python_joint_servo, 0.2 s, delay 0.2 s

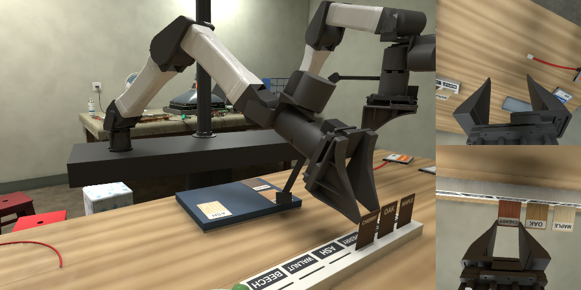R joints 31 52 79 -17 111 9, 643 -7 70, 91 14 -38, -15 99 0, 45. L joints 3 29 78 75 90 38, 418 255 136, -2 -1 -100, -58 81 1, 75. Camera 907 -347 254, -90 38 -22, 39 92 0
right.servo_j([0.548, 0.914, 1.372, -0.292, 1.934, 0.160])
right.gripper.move(0.045)
left.servo_j([0.047, 0.503, 1.354, 1.304, 1.565, 0.666])
left.gripper.move(0.075)

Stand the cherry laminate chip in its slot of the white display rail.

right.servo_j([0.548, 0.909, 1.382, -0.301, 1.934, 0.160])
right.gripper.move(0.060)
